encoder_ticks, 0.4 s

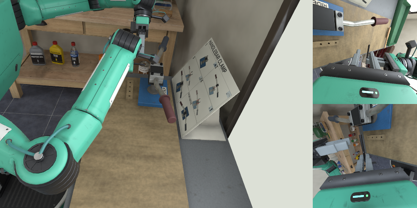R joints 86 28 -70 101 -77 65 -109, 566 54 248, 1 71 -71, 0 -71 -71, 6. L joints 93 42 -75 95 116 -74 51, 616 101 269, 3 -64 -77, -6 -77 64, 29. Torso joints 562. Base. Camera 588 -690 699, 11 75 -65, 99 -4 13
3025,2369,1248,3196,1170,2787,809,6,3104,2529,1200,3126,3363,1209,2624,29,562,0,0,2048

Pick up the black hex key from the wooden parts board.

3025,2371,1248,3196,1171,2787,809,0,3084,2545,1212,3169,3352,1283,2678,29,562,0,0,2048
